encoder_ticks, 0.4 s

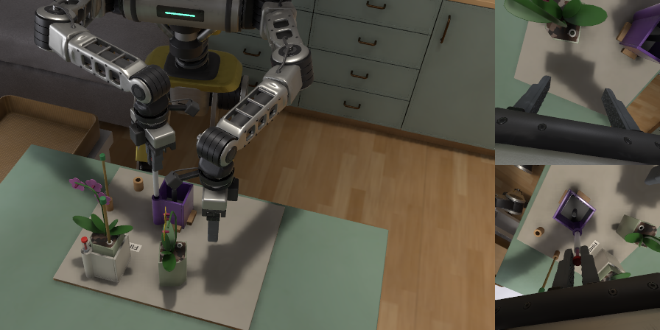R joints 104 4 -97 65 -75 91 -69, 501 16 207, 0 0 -100, 77 63 0, 12. L joints 99 16 -105 47 -75 87 -55, 598 160 158, 0 0 -100, -100 -9 0, 80. Torso joints 387. Base. Camera 1406 252 1120, -71 -3 -70, -11 99 7
3226,2095,946,2786,1193,3078,1258,12,3169,2229,853,2581,1194,3033,1417,80,387,0,0,2048

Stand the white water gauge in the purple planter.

3206,2096,936,2791,1180,3058,1261,9,3169,2229,853,2580,1194,3034,1417,80,387,0,0,2048
